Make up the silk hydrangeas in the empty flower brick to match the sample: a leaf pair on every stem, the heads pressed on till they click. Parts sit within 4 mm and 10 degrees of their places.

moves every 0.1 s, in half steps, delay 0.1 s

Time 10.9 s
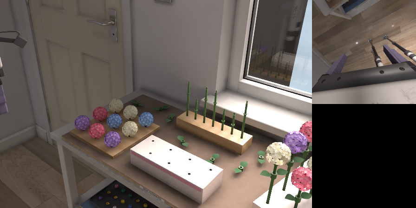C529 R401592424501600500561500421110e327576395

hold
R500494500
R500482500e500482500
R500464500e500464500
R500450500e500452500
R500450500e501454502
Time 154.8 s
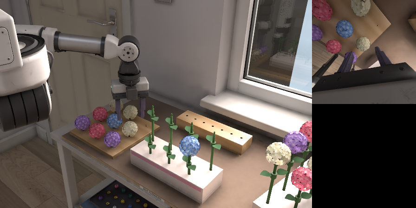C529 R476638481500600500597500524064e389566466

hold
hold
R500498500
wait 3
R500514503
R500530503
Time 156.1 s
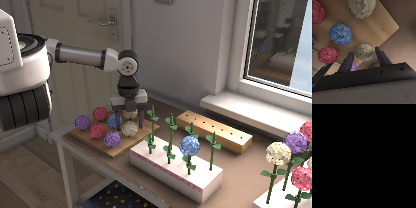C529 R476649481500600500597500525064e389573467

hold
hold
R500500500498500499480
hold
hold
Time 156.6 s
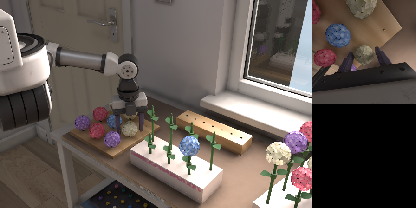C529 R476650482500600500597500525060e389574466

hold
hold
hold
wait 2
R498478499
R501454496
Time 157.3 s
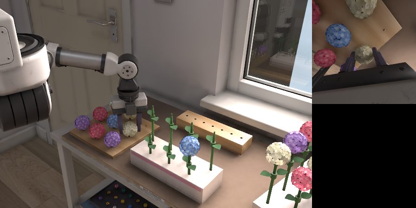C529 R476647481500600500597500525049e389573466

R501436486
R501432468
R503430442
R506432418
R506432405
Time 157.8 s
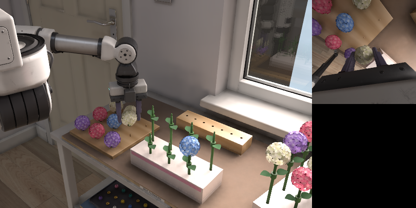C529 R477631470500600500597500525049e387563465

R507434403500500500500
R508436402
R516440405
R545458419
R579478437
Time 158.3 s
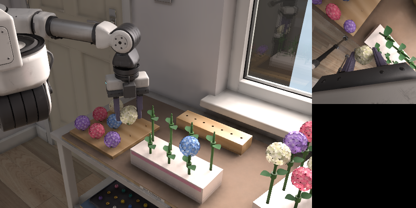C529 R482616446500600501597500525049e394553467

R603494455
R608502466
R589506474
R563504482
R533502492
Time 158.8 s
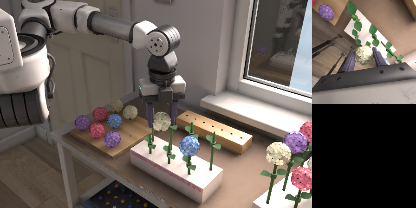C529 R505616437499600500597501524049e423551475

hold
R502500501
hold
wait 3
R502512487
R506522475
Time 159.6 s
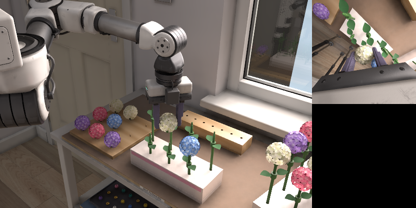C529 R507617435500600500597500524049e426551476

R507528478
R504526488
R501522496
R500516500
hold
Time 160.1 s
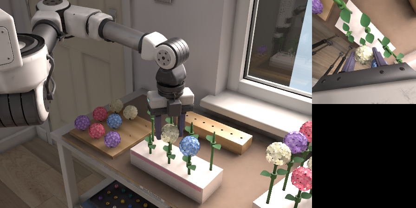C529 R507623433500600500597500524049e429554476

R500504500
R500500500
hold
R500500500
R500506500
R500514500
R500518500
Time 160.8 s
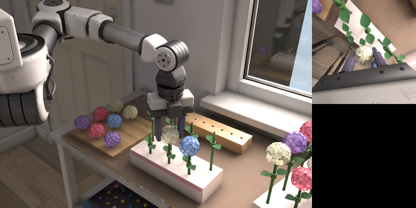C529 R508624433500600500597500524049e429555476

R500518500
hold
R502518501
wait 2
R499510502
R499502502
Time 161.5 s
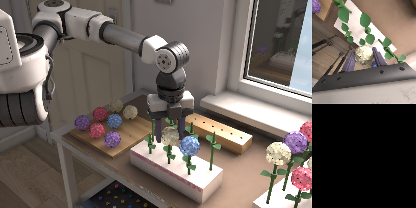C529 R507624433500600500597500524049e429555476

R502492501
R502486501
R500488500
hold
hold
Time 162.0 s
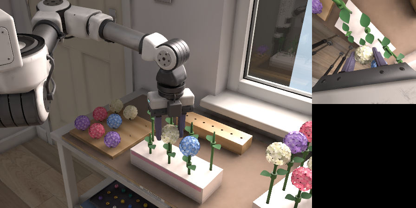C529 R508622433500600500597500524049e429554476

hold
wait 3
R499508502500502500509e499510502
R499514502500502500510e502514501
R500512500501500498503
hold
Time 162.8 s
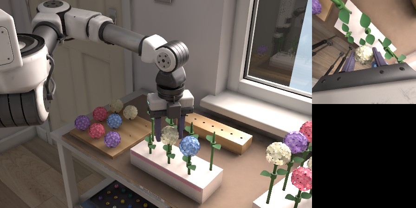C529 R507624433500600500597500524049e429555477

hold
hold
hold
hold
hold
R500480500500500500507
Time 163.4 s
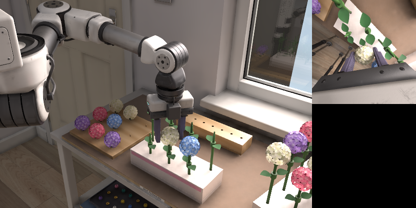C529 R507624433501600500597499524052e429555477

R499460502
R498444503
R492440507500500500512
R473448523
R451464539
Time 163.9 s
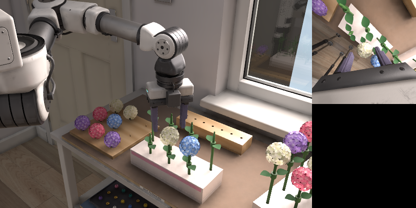C529 R506612434501600500597499524064e424549475

R431490553
R421512559499500502500
R419528562
R419536562
R420542560
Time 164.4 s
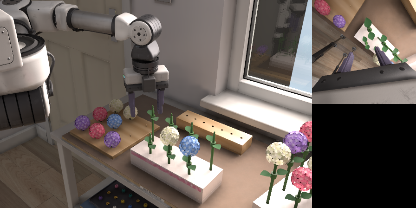C529 R486614450500600500597500524064e397554469

R421546559
R424550558
R425550557
R425552557e429534452
R425552557e440536453
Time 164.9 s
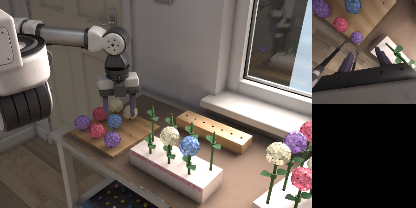C529 R467626464500600500597500524064e376563457

R427552555
R431548553
R445538544
R460528530
R481514516
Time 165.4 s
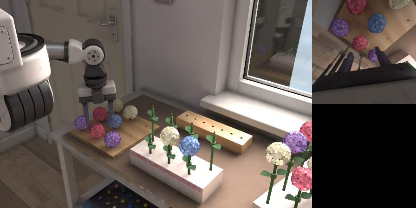C529 R451637477500600500597500524064e365568448

R494506505
R500500500
hold
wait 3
R499514502
R498530503
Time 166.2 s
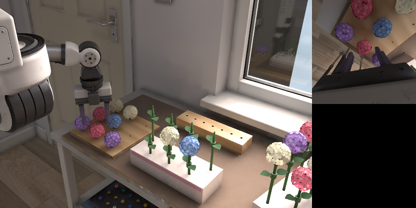C529 R449640478500600500597500524064e365569447

R500540503
R500540503
R500538500
R498532499
R500518500
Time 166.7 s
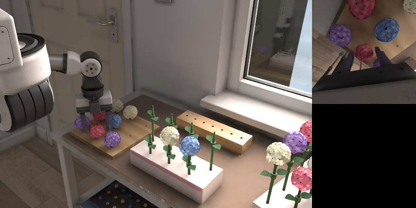C529 R449649479500600500597500524064e366573448

hold
R500500500
R498500499500500500480
hold
R500500500
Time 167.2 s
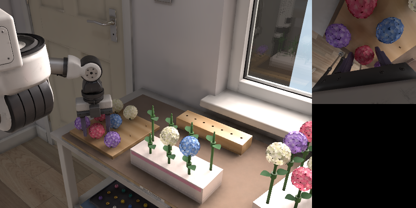C529 R448650479500600500597500524064e366574448

hold
hold
hold
hold
hold
R500480500
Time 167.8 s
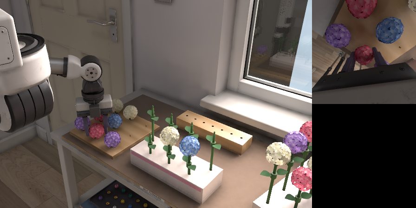C529 R449650479500600500597500524049e366574448

R503460500e498486499
R509442494
R517432488
R533422479
R544418471
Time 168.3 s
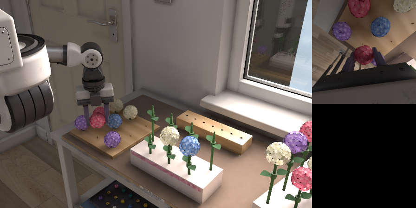C529 R452635476500600500597500524049e367567449

R557422463
R564428458
R569432454
R570436453
R571440451500498500500
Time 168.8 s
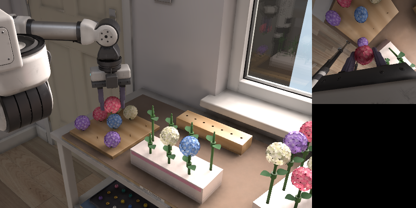C529 R469616465500600500597500524049e379556459

R573442452
R577448450
R577462450
R570504453
R561542458
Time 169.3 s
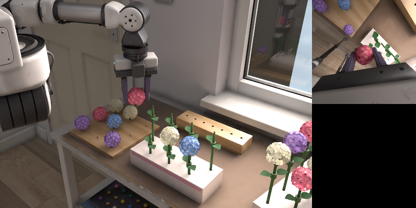C529 R488606452499600500597500525049e400548469

R537556473
R517548488
R502528497
hold
hold
